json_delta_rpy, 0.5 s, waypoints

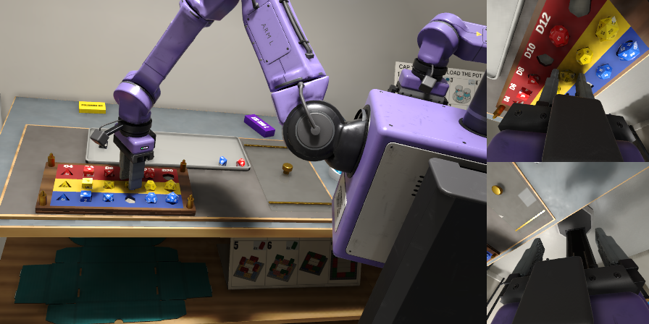R 358 20 1113, 0 0 -100, 0 -100 0, 94. L 214 593 899, 0 0 -100, -69 -73 0, 33. Base. Camera -661 319 1519, 86 3 -50, 15 -97 19

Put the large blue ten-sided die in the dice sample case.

{"right": {"position": {"x": -0.1, "y": -0.6, "z": 0.0}}, "left": {"position": {"x": 58.0, "y": -47.5, "z": 30.6}, "rotation": {"roll": 0.2, "pitch": -0.1, "yaw": 34.6}, "grip": 0.39}}
